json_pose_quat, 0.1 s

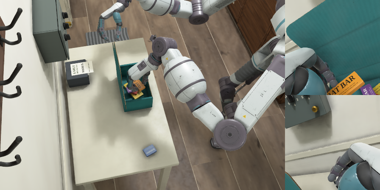R 791 -75 238, -5 78 -62, 100 6 0, 28, tips 22 33 153, 30 82 155, 6 83 154. L 671 163 165, -1 1 -100, -91 -41 0, 28, tips 21 -28 154, 31 -78 155, 5 -76 155. Base. Camera 713 953 1331, -4 -53 -85, -100 6 1
{"right": {"position": [0.791, -0.075, 0.238], "rotation": [0.318, -0.617, -0.655, -0.298], "gripper": 0.028, "thumb": [0.022, 0.033, 0.153], "index": [0.030, 0.082, 0.155], "middle": [0.006, 0.083, 0.154]}, "left": {"position": [0.671, 0.163, 0.165], "rotation": [0.004, -0.840, 0.542, 0.006], "gripper": 0.028, "thumb": [0.021, -0.028, 0.154], "index": [0.031, -0.078, 0.155], "middle": [0.005, -0.076, 0.155]}, "base": [0.000, 0.000, 0.000]}

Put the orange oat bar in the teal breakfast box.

{"right": {"position": [0.791, -0.076, 0.238], "rotation": [0.319, -0.617, -0.655, -0.298]}, "left": {"position": [0.678, 0.131, 0.143], "rotation": [0.008, -0.851, 0.525, -0.001], "gripper": 0.014, "thumb": [0.024, -0.054, 0.147], "index": [0.030, -0.063, 0.150], "middle": [0.007, -0.067, 0.151]}}
